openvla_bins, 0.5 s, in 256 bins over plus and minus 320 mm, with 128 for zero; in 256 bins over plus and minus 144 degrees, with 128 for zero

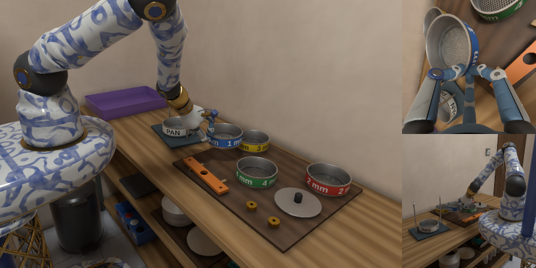R 24 10 986, 48 60 64, -69 71 -15, 5, tips 0 -16 147, 8 5 145, -4 5 145. Base. Camera 553, 3 -90 -43

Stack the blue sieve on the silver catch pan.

129 97 114 128 130 129 0 128 128 128 128 128 128 128 128 128 128 128 128
